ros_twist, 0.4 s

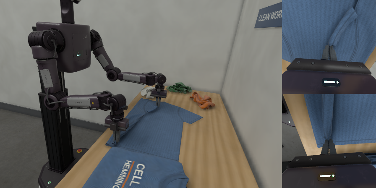R 480 -252 834, -1 0 -100, 100 0 -1, 3. L 602 248 837, 0 0 -100, -100 0 0, 4. Base. Camera 768 -939 1372, -23 91 -36, 96 27 7

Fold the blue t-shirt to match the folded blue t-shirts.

right_twist: {linear: {x: 0.032, y: 0.000, z: 0.012}, angular: {x: 0.00, y: 0.00, z: 0.00}}
right_gripper: {position: 0.038}
left_twist: {linear: {x: 0.021, y: 0.000, z: 0.011}, angular: {x: 0.00, y: 0.00, z: 0.00}}
left_gripper: {position: 0.040}
cmd_vel: {linear: {x: 0.000, y: 0.000}, angular: {z: 0.000}}
